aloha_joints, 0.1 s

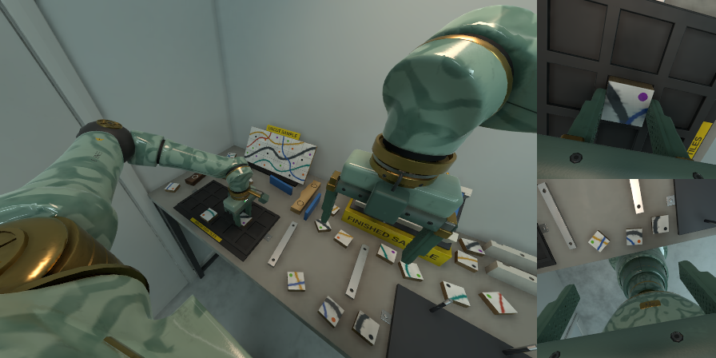R joints 124 9 -93 104 -95 103 -120, 347 24 308, 0 0 -100, 0 -100 0, 110. L joints 97 66 -119 107 -119 75 -69, 413 366 27, -1 0 -100, -100 0 1, 45. Torso joints 361. Base. Head 36 39. Camera 128 50 548, 63 45 -63, 58 -81 0
[1.696, 1.155, -2.081, 1.865, -2.071, 1.303, -1.199, 0.41, 2.164, 0.166, -1.625, 1.810, -1.652, 1.801, -2.095, 1.00, 0.361, 0.000, 0.000, 0.000, 0.621, 0.683]

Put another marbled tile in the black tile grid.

[1.688, 1.151, -2.080, 1.858, -2.071, 1.294, -1.195, 0.54, 2.164, 0.165, -1.625, 1.808, -1.652, 1.802, -2.096, 1.00, 0.361, 0.000, 0.000, 0.000, 0.621, 0.683]
